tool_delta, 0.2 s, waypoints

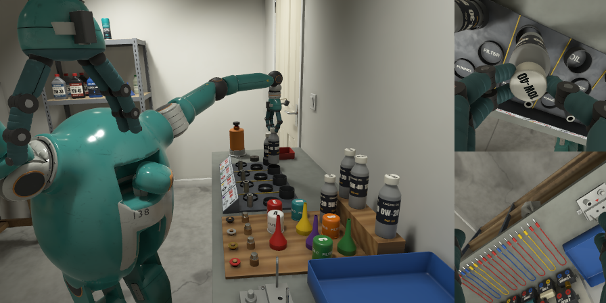R -179 80 359, 0 100 0, 50 0 86, 126, tips 0 -75 146, 12 74 147, -12 74 147. L 212 331 1438, -1 100 1, 39 1 -92, 27, tips 0 22 145, 12 -22 146, -12 -22 147. Base. Camera 572, -1 29 96, 100 4 0

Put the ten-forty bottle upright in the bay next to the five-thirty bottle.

R500499500 L503495499501501500485t500484494i500511496m500513495 B500500500
